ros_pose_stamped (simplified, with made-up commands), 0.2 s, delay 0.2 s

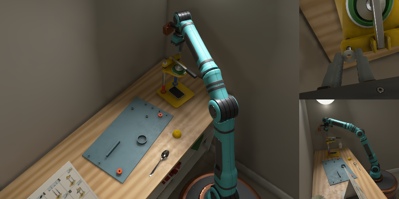R 818 -121 320, 1 0 -100, -21 98 0, 23. Base. Camera -181 640 1347, 56 -31 -77, -49 -87 0
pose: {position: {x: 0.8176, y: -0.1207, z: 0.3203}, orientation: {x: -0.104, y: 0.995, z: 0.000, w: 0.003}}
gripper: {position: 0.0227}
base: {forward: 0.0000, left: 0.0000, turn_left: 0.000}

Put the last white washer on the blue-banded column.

pose: {position: {x: 0.8164, y: -0.1205, z: 0.3097}, orientation: {x: -0.104, y: 0.995, z: 0.000, w: 0.003}}
gripper: {position: 0.0097}
base: {forward: -0.0001, left: -0.0001, turn_left: 0.000}
